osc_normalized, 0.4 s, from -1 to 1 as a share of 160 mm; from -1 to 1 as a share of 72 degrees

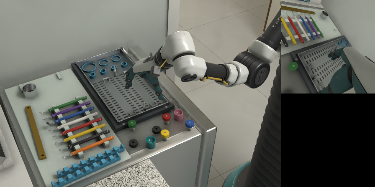R 563 -293 108, 0 0 -100, 43 -90 0, 96, tips 15 -12 123, 23 106 124, 6 106 125, -10 40 66, -21 39 60. Base. Camera 1056 464 901, -40 -63 -67, -84 55 -1

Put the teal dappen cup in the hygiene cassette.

[0.026, 0.053, -0.015, 0.001, 0.001, 0.069, -0.65, 0.001, 0.073, 0.006, 0.004, -0.094, 0.007, 0.004, -0.078, 0.000, 0.000, 0.000, 0.000, 0.000, 0.000, 0.000, 0.000, 0.000, 0.000]
